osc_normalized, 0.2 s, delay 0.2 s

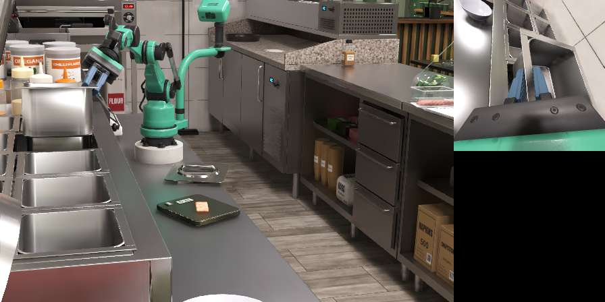R 233 -556 311, 30 -84 -45, -61 -54 58, 13. Camera 1212 -1670 543, -49 84 -24, 86 51 2

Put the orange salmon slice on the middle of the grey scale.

[0.001, -0.005, -0.056, 0.014, 0.015, 0.000, 1.00]
